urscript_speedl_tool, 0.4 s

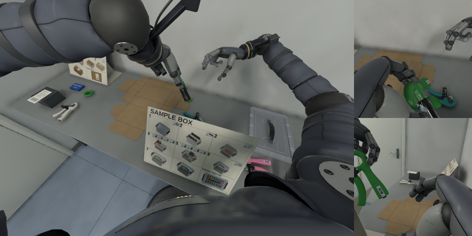R 152 288 453, -56 68 -47, -82 -42 38, 65, tips 15 7 124, 23 87 126, 6 86 125, -10 40 66, -21 40 59. L 3 224 317, 44 90 7, 21 -3 -98, 51, tips 15 -12 124, 24 -77 126, 5 -79 126, -10 -42 56, -22 -42 51. Base. Camera 620, 0 81 59, 100 0 0

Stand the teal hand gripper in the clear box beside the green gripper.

speedl(in_tool([-0.069, -0.117, 0.011, 0.43, -0.15, -0.56]), a=5) # right
rq_move(84) # right
set_thumb([0.000, 0.000, 0.000]) # right
set_index([0.000, -0.003, 0.000]) # right
set_middle([0.000, 0.000, 0.000]) # right
set_ring([0.000, 0.000, 0.000]) # right
set_little([0.000, 0.000, 0.000]) # right
speedl(in_tool([-0.036, 0.066, -0.066, -0.36, -0.48, 0.37]), a=5) # left
rq_move(159) # left
set_thumb([0.000, 0.000, 0.000]) # left
set_index([0.000, 0.000, 0.000]) # left
set_middle([0.000, 0.000, 0.000]) # left
set_ring([0.000, 0.000, 0.000]) # left
set_little([0.000, 0.000, 0.000]) # left
set_base([0.000, 0.000, 0.000])
